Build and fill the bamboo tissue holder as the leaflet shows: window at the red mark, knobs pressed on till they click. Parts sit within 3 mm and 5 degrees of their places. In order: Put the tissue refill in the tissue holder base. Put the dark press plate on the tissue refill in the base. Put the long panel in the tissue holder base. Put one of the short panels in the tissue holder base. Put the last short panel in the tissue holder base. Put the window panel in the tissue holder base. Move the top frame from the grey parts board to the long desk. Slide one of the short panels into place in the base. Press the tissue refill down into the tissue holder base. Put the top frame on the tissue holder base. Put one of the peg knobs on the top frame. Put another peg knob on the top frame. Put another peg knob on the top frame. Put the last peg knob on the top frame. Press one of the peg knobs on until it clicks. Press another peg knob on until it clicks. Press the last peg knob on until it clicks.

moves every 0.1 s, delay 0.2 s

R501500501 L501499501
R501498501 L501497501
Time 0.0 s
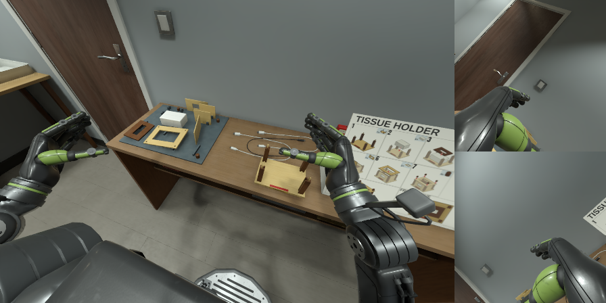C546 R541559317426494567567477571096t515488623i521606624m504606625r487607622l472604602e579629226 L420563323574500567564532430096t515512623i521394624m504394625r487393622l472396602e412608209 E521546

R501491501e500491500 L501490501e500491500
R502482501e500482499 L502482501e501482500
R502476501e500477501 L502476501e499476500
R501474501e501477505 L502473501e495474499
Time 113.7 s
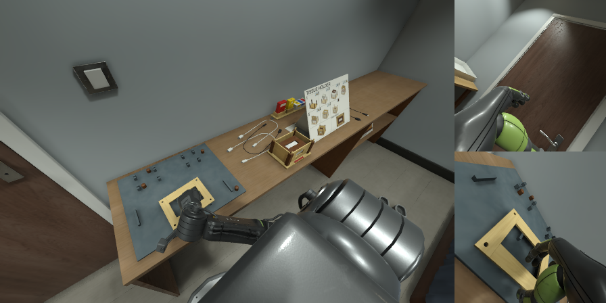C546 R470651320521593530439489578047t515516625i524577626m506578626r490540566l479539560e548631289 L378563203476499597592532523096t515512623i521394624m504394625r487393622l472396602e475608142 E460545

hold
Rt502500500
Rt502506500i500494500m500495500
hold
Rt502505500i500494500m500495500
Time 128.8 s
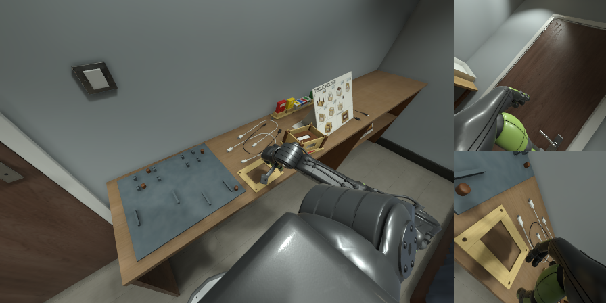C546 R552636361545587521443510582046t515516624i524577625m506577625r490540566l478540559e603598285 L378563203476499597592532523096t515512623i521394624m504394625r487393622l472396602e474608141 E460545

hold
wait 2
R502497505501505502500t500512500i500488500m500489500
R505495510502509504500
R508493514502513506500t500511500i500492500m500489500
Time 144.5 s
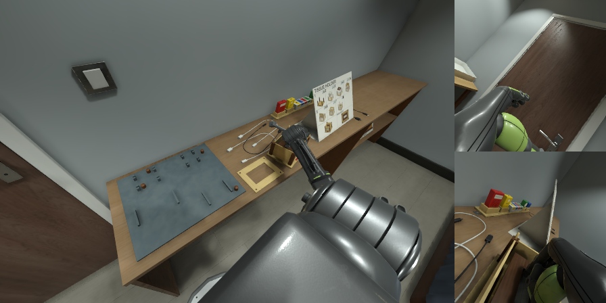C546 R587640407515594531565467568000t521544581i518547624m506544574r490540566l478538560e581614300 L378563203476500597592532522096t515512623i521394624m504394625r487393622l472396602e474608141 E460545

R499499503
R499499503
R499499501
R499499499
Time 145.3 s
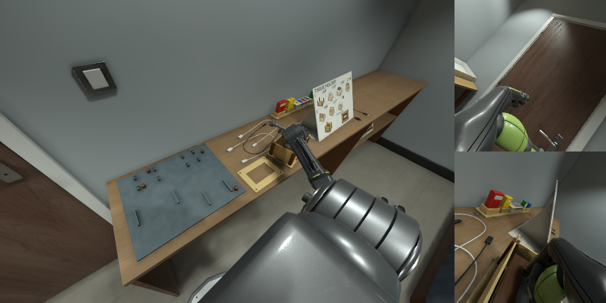C546 R587640408515594531565466568000t521544581i518547624m506544574r490540566l478538560e580614301 L378563203476500597592532522096t515512623i521394624m504394625r487393622l472396602e474608141 E460545

R498487498499499501500
R496482494496499505500
R494481489493499510500
R492481486491499513500
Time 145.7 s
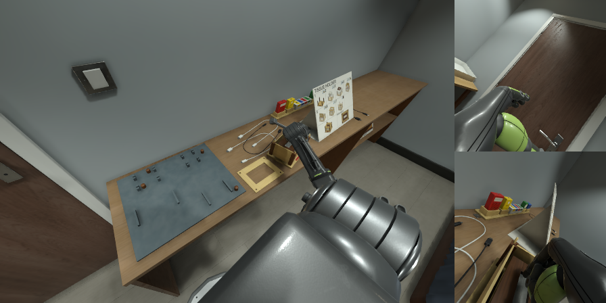C546 R587637407514594530565468569000t521544581i518547624m506544574r490540566l478538560e581613301 L378563203476500597592532522096t515512623i521394624m504394625r487393622l472396602e475608141 E460545

R491484485491499514500
R492487487492499511500
R494490491494499508500
R496494496496499505500
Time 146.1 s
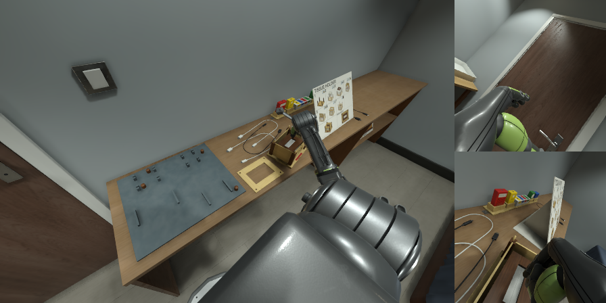C546 R583630401495598519568489573000t521544581i518547624m506544574r490540566l478538560e583611303 L378563203476500597592532523096t515512623i521394624m504394625r487393622l472396602e474608141 E460545

R498498499
R499499500500500500500
hold
R498500500501500499500
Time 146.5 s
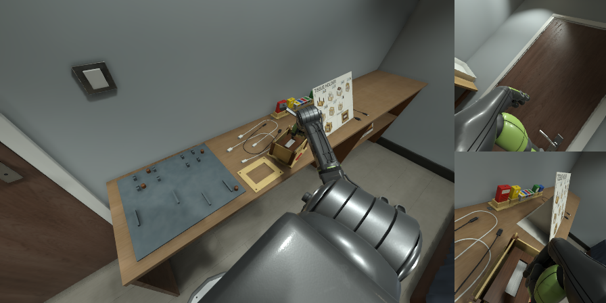C546 R582628399489598514567497574000t521544581i518547624m506544574r490540566l478538560e583610304 L378563203476500597592532522096t515512623i521394624m504394625r487393622l472396602e474608141 E460545

R496503499502500496500e502501495
R494507497505501492500
R492511495507502488500
R490513495509502486500
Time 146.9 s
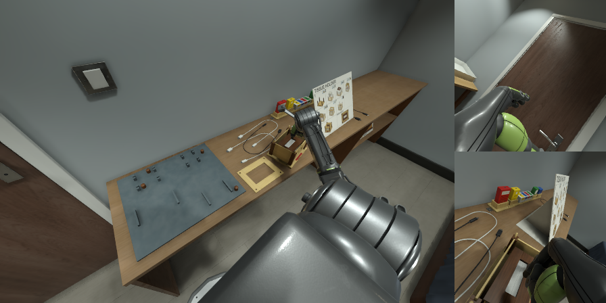C546 R581629399493598517567492573000t521544581i518547624m506544574r490540566l478538560e583611302 L378563203476500597592532522096t515512623i521394624m504394625r487393622l472396602e474608141 E460545

R490514495509501487500
R491515496507501489500
R495514498504501493500
R497512499
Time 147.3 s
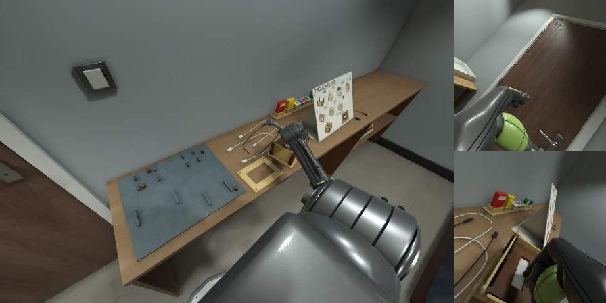C546 R578635397512595529566471570000t521544581i518547624m506544574r490540566l478538560e582616296 L378563203476500597592532523096t515512623i521394624m504394625r487393622l472396602e475608141 E460545

R499509500
R499506500
hold
hold
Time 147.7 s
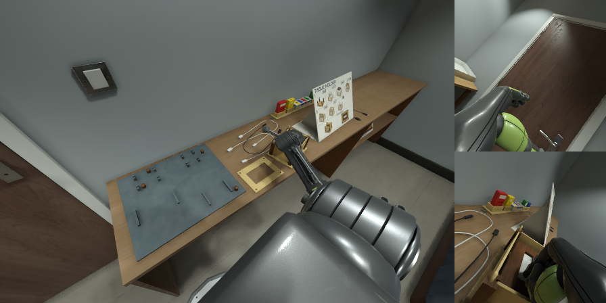C546 R578640396516594531565466568000t521544581i518547624m506544574r490540566l478538560e580618294 L378563203476500597592532522096t515512623i521394624m504394625r487393622l472396602e475608141 E460545

hold
R499500501
R499501501
R499501501
R499502500
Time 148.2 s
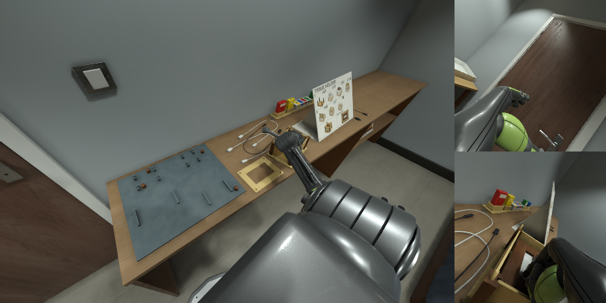C546 R578640396516594531565466568000t521544581i518547624m506544574r490540566l478538560e580618293 L378563203476500597592532522096t515512623i521394624m504394625r487393622l472396602e475608141 E460545

R499502500
R499502500i499501500
R499503501
hold
R500502501
hold
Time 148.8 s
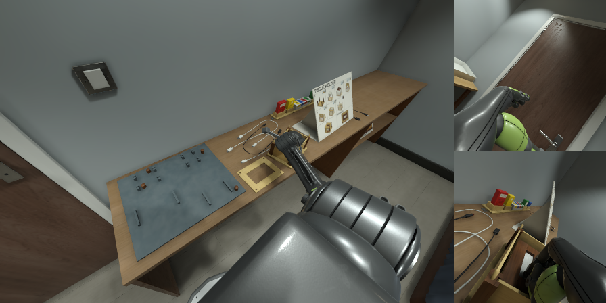C546 R578641397516594531565467568000t521544580i517547624m506544574r490540566l478538560e580618294 L378563203476499597592532523096t515512623i521394624m504394625r487393622l472396602e475608142 E460545

R500502501i499503501
R500501501
R500502502
Ri499503501
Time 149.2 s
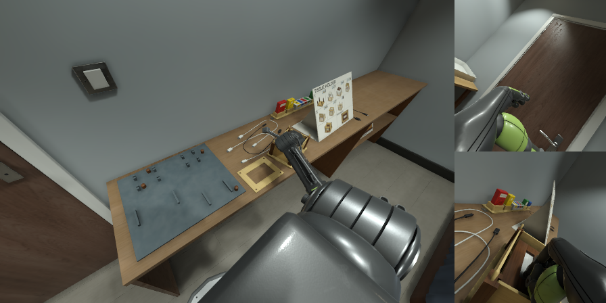C546 R578641397515594531565467568000t521544580i517546624m506544574r490540566l478538560e580618294 L378563203476499597592532523096t515512623i521394624m504394625r487393622l472396602e475608142 E460545

R500501501
R500501501
hold
hold
hold
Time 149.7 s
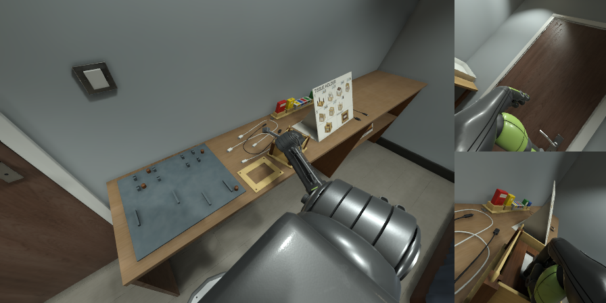C546 R578641398516594531565466568000t521544581i517549625m506544574r490540566l478538560e580618294 L378563203476500597592532522096t515512623i521394624m504394625r487393622l472396602e475608142 E460545

R500502500i500501500
hold
R500502501500500500500
R500502501
R500502501i499504501
R501502501
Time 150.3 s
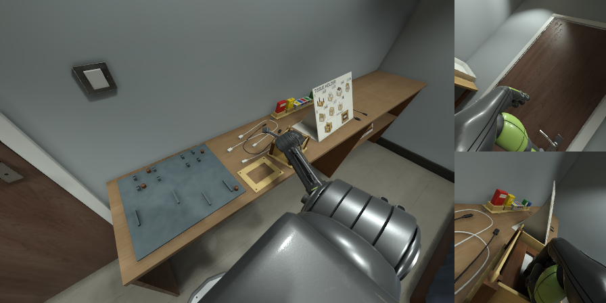C546 R579641398516594532565466568000t521544581i517549625m506544574r490540566l478538560e580618294 L378563203476499597592532523096t515512623i521394624m504394625r487393622l472396602e475608142 E460545

hold
R501502501i500498500
hold
Ri500497499
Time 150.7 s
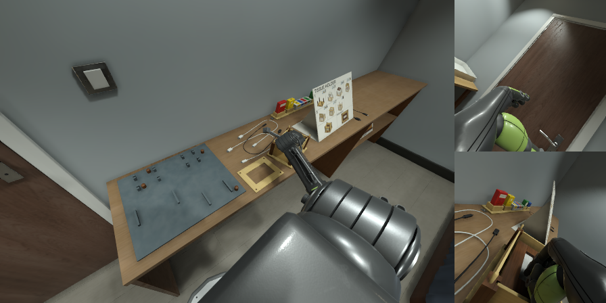C546 R579641398516594532565466568000t521544581i517550625m506544574r490540566l478538560e580618294 L378563203476499597592532523096t515512623i521394624m504394625r487393622l472396602e475608142 E460545

hold
hold
Ri499500500
Ri500501500
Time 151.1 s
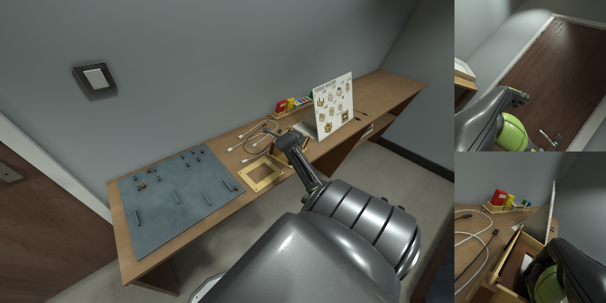C546 R579641398516593532565466568000t521544581i517548625m506544574r490540566l478538560e580618294 L378563203476500597592532522096t515512623i521394624m504394625r487393622l472396602e475608142 E460545

Ri499500500
R499504500
R499506500i499501500
R500507500i500499499
R500507500
R500508500i500497499
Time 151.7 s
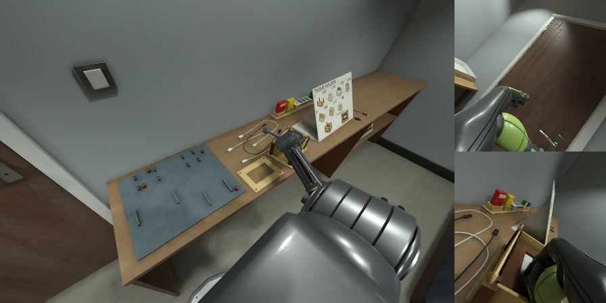C546 R579641398516593532565466568000t521544580i517549625m506544574r490540566l478538560e580618294 L378563203476499597592532523096t515512623i521394624m504394625r487393622l472396602e475608142 E460545

Ri500496499
R500508500i501495498
R500509501i500498499
R501509501i500497499
hold
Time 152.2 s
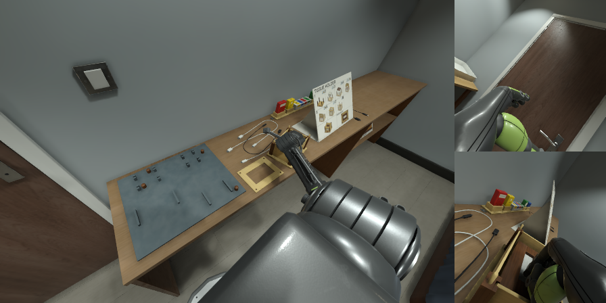C546 R579641399516593532565466568000t521544580i517548624m506544574r490540566l478538560e580618294 L378563203476499597592532523096t515512623i521394624m504394625r487393622l472396602e475608142 E460545

R501509501i500497499
Ri501494497
R501509501t500500499i501494497
R501509501
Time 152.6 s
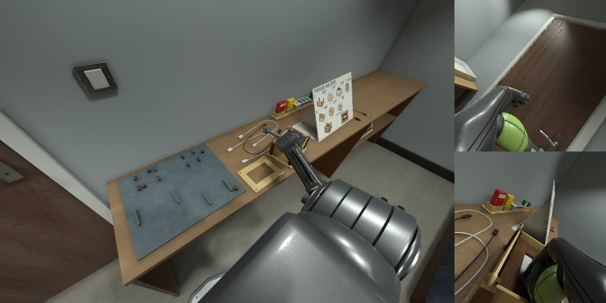C546 R580642399516593533565465568000t521544580i518546624m506544574r490540566l478538560e580618295 L378563203476499597592532523096t515512623i521394624m504394625r487393622l472396602e475608142 E460545

R501509500
Ri501495498
Ri501495498
Ri501494497
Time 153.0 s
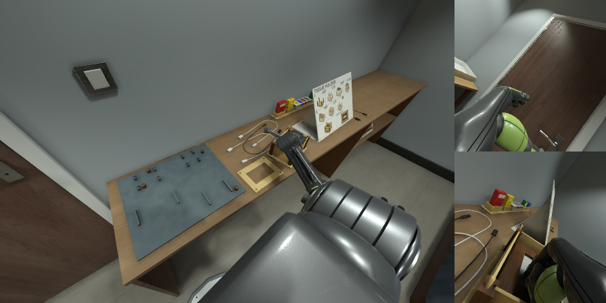C546 R580642400516593533565465568000t521544580i518543622m506544574r490540566l478538560e580618295 L378563203476499597592532523096t515512623i521394624m504394625r487393622l472396602e475608142 E460545

Ri501493497
R500509500
R500509500i501493497
R500509500
R500509501t499500500
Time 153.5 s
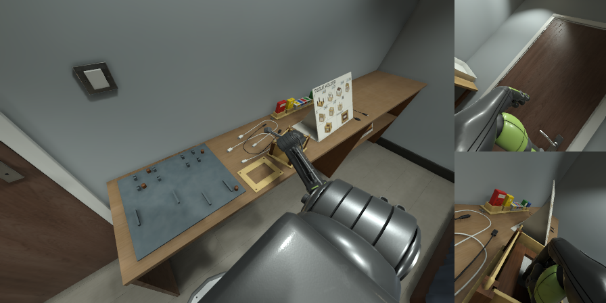C546 R581642400516593533565465568000t521544580i519541622m506544574r490540566l478538560e580618295 L378563203476499597592532523096t515512623i521394624m504394625r487393622l472396602e475608142 E460545

R500509502t500501500i500494497
Rt500501500i500497498
R500509501i501496498
R502509501i500498499
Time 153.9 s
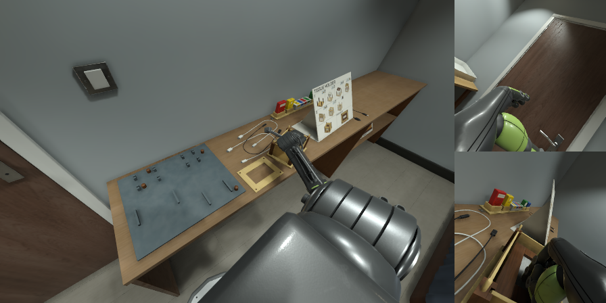C546 R581642400516593533565465568000t521544580i520537620m506544574r490540566l478538560e580618295 L378563203476499597592532523096t515512623i521394624m504394625r487393622l472396602e475608142 E460545

Ri501498499
Rt500501500i499500500
Ri500501500
Ri499502501
R500501501500500500500i499501501
R500503500499500500500i499503502
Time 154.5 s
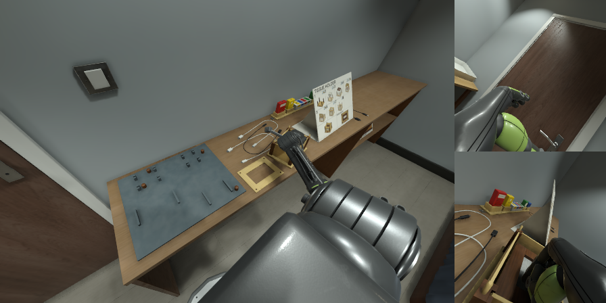C546 R582642401516593533565465568000t521544580i519537620m506544574r490540566l478538560e580618296 L378563203476499597592532523096t515512623i521394624m504394625r487393622l472396602e475608142 E460545

R501504500i499501501
R501497499i499502500
R502489499498500501500i498503501
R502481501496500505500i498505502
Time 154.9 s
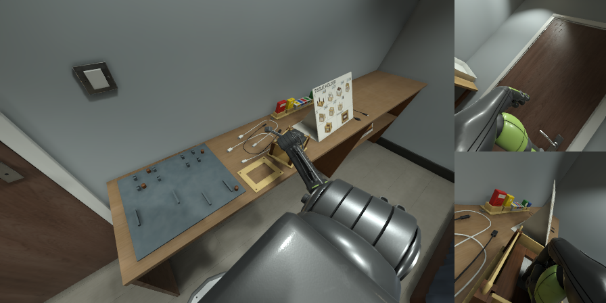C546 R581641400515593532565466568000t521543581i519539621m506544574r490540566l478538560e580618295 L378563203476499597592532523096t515512623i521394624m504394625r487393622l472396602e475608142 E460545

R502479500493499510500i498507503
R502481500491498513500i500502501
R502484500490498514500i500502501
R501489500492499512500
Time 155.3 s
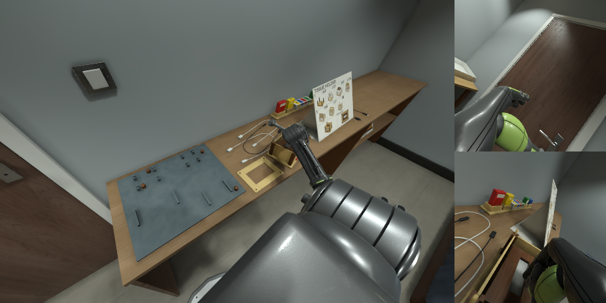C546 R582636399508596527567475570000t521544580i518546624m506544574r490540566l478538560e582615297 L378563203476500597592532522096t515512623i521394624m504394625r487393622l472396602e474608141 E460545

R500493500494499508500
R500496501497500504500
R499498500
hold
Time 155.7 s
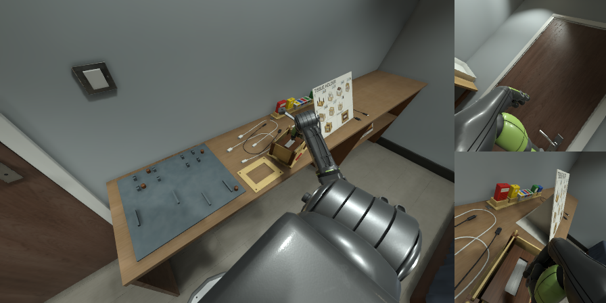C546 R582631399491598515568495574000t521544580i518547624m506544574r490540566l478538560e583612302 L378563203476500597592532523096t515512623i521394624m504394625r487393622l472396602e474608141 E460545

hold
hold
Rt500500508i498510503
Rt498492529i497528505
Rt496468542i498541503
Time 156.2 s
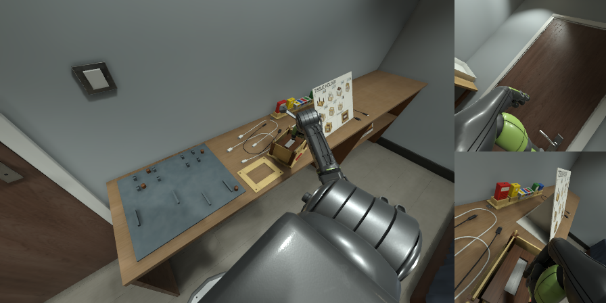C546 R582631399490598514568496573000t521544580i518547624m506544574r490540566l478538560e583611303 L378563203476500597592532522096t515512623i521394624m504394625r487393622l472396602e475608141 E460545

Rt495450534i499546497l501500500
Rt496452515i500533495
Rt498473501
Rt499489497
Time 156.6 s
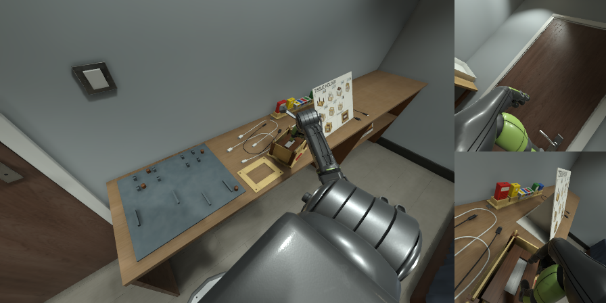C546 R582631399490598514568496573033t517517623i515587628m506544574r490540566l478539560e583611303 L378563203476500597592532522096t515512623i521394624m504394625r487393622l472396602e474608141 E460545

Rt500496499
Rt500507501i500496502
R498499501499500499500t500509501
R497499501i500495501
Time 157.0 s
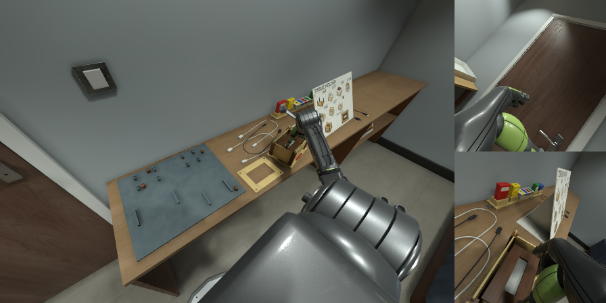C546 R582631399490598514568496573070t515489623i515605624m506544574r490540566l478538560e583611302 L378563203476500597592532522096t515512623i521394624m504394625r487393622l472396602e475608141 E460545

R496500501498500498500t500504500i500493501
R496500500498500497500t500504500i500494500
R496500500498500496500t500505500i500495500
R496500501498500497500t500505500i500496500
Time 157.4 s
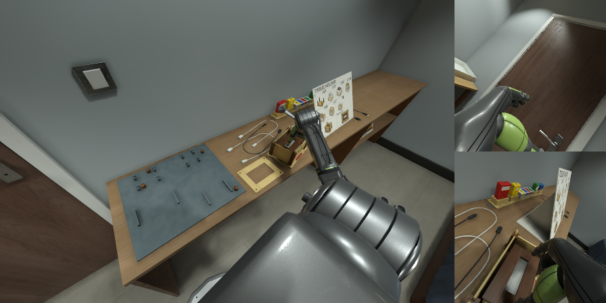C546 R582631399491599513568497573058t515498624i515598625m506544574r490540566l478538560e583611303 L378563203476500597592532522096t515512623i521394624m504394625r487393622l472396602e475608141 E460545

R496500501498500497500t500505500i500495500e503495505
R496500500497500497500t500505500i500495500e503495504
R496500500497500497500t500505500i500496500
R495499501498500497500t500504500i500495500
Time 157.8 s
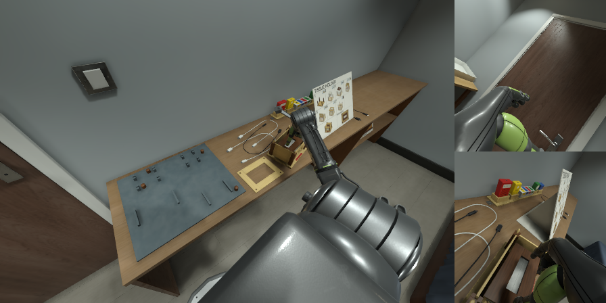C546 R581631399496599510568496573048t515504624i515591626m506544574r490540566l478538560e583609305 L378563203476500597592532523096t515512623i521394624m504394625r487393622l472396602e475608141 E460545

R495500501498500496500t500504500i500495500
R496500500498499497500t500504500i500495500
R497500500498500498500t500504500i500495500
R497500500499500498500t500504500i500495500
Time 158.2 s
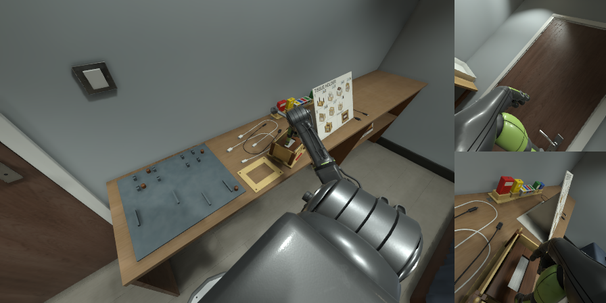C546 R580632399501600506568495574040t515509624i515585625m506544574r490540566l478538560e583608307 L378563203476500597592532522096t515512623i521394624m504394625r487393622l472396602e474608141 E460545

Rt500503500i500495500
Rt500503500i500495500
Rt500503500i500495500
Rt500504500i500495500
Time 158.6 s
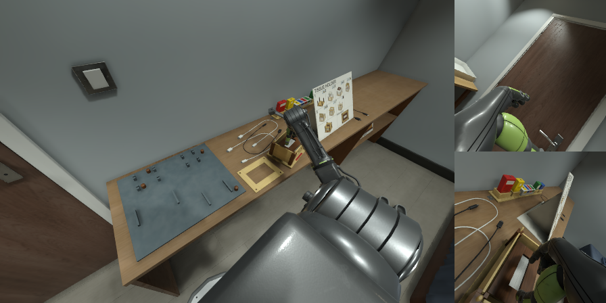C546 R579632399503600505567494574032t515514624i515579625m506544574r490540566l478538560e583608308 L378563203476500597592532522096t515512623i521394624m504394625r487393622l472396602e475608141 E460545

Rt500504500i500495500
Rt500504500i500495500
Rt500504500i500495500
Rt500504500i500495500
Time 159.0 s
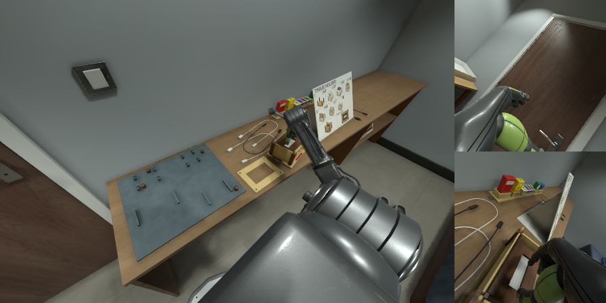C546 R579632399503600505567494574026t515518624i515573626m506543574r490540566l478538560e583608308 L378563203476500597592532523096t515512623i521394624m504394625r487393622l472396602e475608141 E460545

Rt500504500i500494500
Rt500504500i500494500
Rt500505500i500494500
Rt500505500i500494500
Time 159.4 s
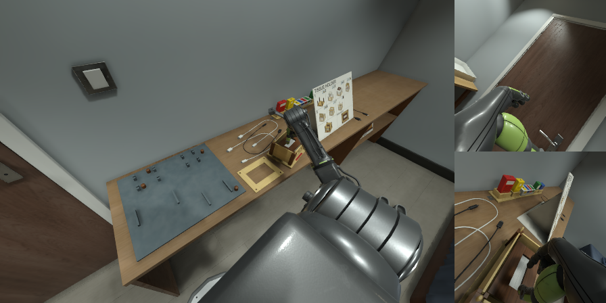C546 R579632399503600505567495574018t515522624i516567626m506543574r490540566l478538560e583608308 L378563203476500597592532522096t515512623i521394624m504394625r487393622l472396602e475608141 E460545

Rt500505500i500494500
Rt500505500i501494500
Rt500505500i501494500
Rt500505500i501494500
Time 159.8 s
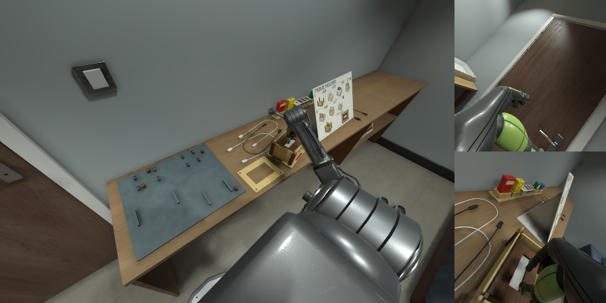C546 R579632399503600505567495574009t515528625i516560626m506543574r490540566l478538560e583608308 L378563203476500597592532522096t515512623i521394624m504394625r487393622l472396602e475608141 E460545

Rt500505500i501494499
Rt500505500i500496499
R499500501t500505500
R499506501t500505500
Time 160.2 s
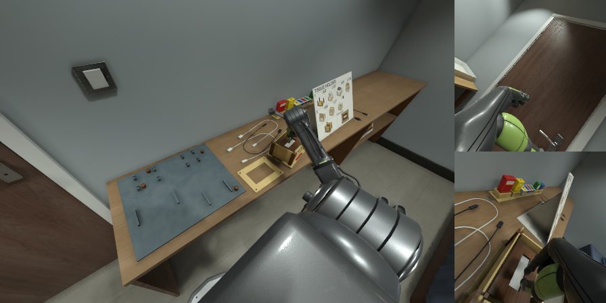C546 R579632399503600505567495574000t515534625i517553626m506543574r490540566l478538560e583608308 L378563203476500597592532522096t515512623i521394624m504394625r487393622l472396602e475608141 E460545

R500511502t500505500
R500513502
R500512501t501511496i502489496m500500499r500500499l501501499
R499510501t503523489i505476489m500500497r500500497l501501498
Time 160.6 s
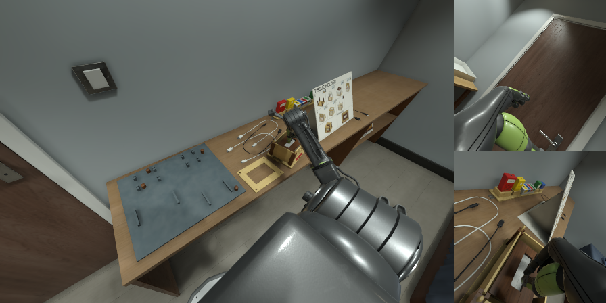C546 R579635399503600505567495574000t515539625i517552625m506543574r490540566l478538560e582608308 L378563203476500597592532522096t515512623i521394624m504394625r487393622l472396602e475608141 E460545

R499507500t501516493i503482493l501501497
R499504500t500506498i501493498m500500497r500500497
R499501500t500502499i500497499m500500497r500500497l501500497
Ri500498499m500500497r500500497l500500498
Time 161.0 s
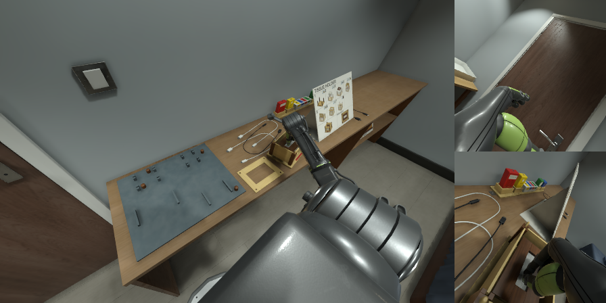C546 R579639399503600504567495574000t515541624i517550625m506543572r490540564l479539558e581610307 L378563203476500597592532522096t515512623i521394624m504394625r487393622l472396602e475608141 E460545

Rm500500497l500500498
Rr500501498l500501499
R499502500r500501499
R499504500r500501500
